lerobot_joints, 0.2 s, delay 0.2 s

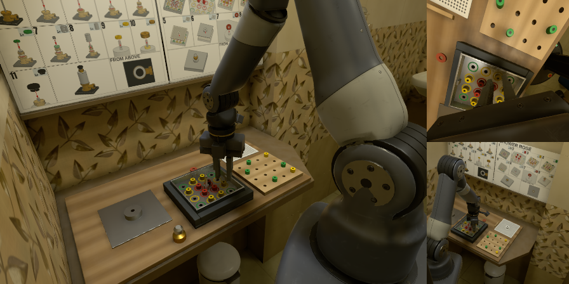R joints 21 36 108 0 36 56, 399 -130 73, -1 0 -100, -97 -23 1, 21. Torso joints 520. Base. Camera 109 390 492, 46 -75 -47, -87 -50 -5
{"j1.pos": 21.1, "j2.pos": 36.2, "j3.pos": 107.8, "j4.pos": -0.1, "j5.pos": 36.3, "j6.pos": 55.6, "grip.pos": 19, "t1.pos": 519.8, "forward.pos": 0.0, "left.pos": 0.0, "turn_left.pos": 0.0}

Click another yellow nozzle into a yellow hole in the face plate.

{"j1.pos": 32.7, "j2.pos": 37.3, "j3.pos": 103.8, "j4.pos": 0.0, "j5.pos": 39.3, "j6.pos": 52.7, "grip.pos": 19, "t1.pos": 519.8, "forward.pos": 0.0, "left.pos": 0.0, "turn_left.pos": 0.0}
